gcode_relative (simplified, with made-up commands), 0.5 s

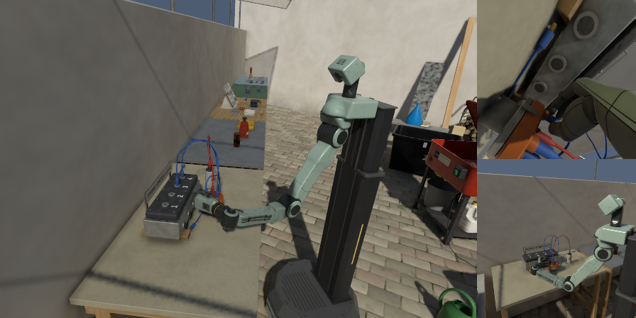R 688 -96 125, -25 -97 -1, 97 -25 3, 14, tips 16 38 149, 32 71 151, 9 71 151, -13 52 68. Base. Camera 887 1122 870, -26 -88 -40, -96 27 4

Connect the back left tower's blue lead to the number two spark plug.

G91 G1 X11.1 Y45.8 Z30.6 A8.5 B-4.2 C-1.4 S26.8
M100 (thumb) 2.7 -6.1 0.0
M100 (index) -0.9 8.0 -0.4
M100 (middle) -0.5 7.0 -0.3
M100 (ring) 0.0 -3.0 9.5
